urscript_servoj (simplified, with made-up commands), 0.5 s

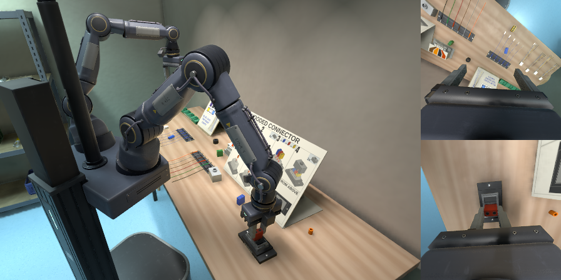R joints 87 32 4 97 -1 36 34, 116 -608 66, 5 9 -99, 88 -47 0, 29. L joints -26 36 -1 71 -18 82 29, 511 63 370, 0 0 -100, 0 100 0, 110. Torso joints 558. Base. Camera -399 -830 669, 71 54 -46, 59 -81 -4
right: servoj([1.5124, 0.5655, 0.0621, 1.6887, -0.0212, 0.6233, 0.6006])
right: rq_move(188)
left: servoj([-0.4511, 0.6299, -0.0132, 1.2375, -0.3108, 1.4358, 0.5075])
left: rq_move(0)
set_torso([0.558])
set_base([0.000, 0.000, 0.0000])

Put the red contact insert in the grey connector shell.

right: servoj([1.4777, 0.5857, 0.0306, 1.7214, -0.0461, 0.5309, 0.6340])
right: rq_move(254)
left: servoj([-0.4523, 0.6294, -0.0130, 1.2372, -0.3110, 1.4370, 0.5084])
set_base([0.000, 0.000, -0.0001])
